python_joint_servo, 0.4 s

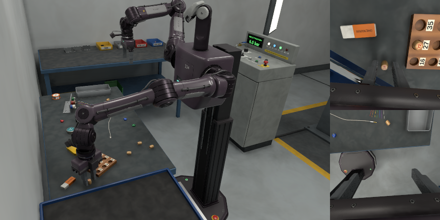R joints 28 143 -16 124 -77 49 109, 283 -432 276, 0 0 -100, 0 -100 0, 110. L joints 97 9 -135 36 -66 39 -118, 665 233 21, 0 0 -100, -87 -50 0, 30. Torso joints 724. Base. Camera 757 1051 775, -39 -78 -48, -90 43 5
right.servo_j([0.484, 2.498, -0.280, 2.170, -1.336, 0.855, 1.906])
right.gripper.move(0.110)
left.servo_j([1.689, 0.161, -2.360, 0.627, -1.157, 0.675, -2.052])
left.gripper.move(0.030)
torso.move(0.724)
base.move(0.000, 0.000, 0.000)

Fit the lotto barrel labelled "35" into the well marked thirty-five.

left.servo_j([1.709, 0.170, -2.355, 0.647, -1.170, 0.672, -2.054])
left.gripper.move(0.034)
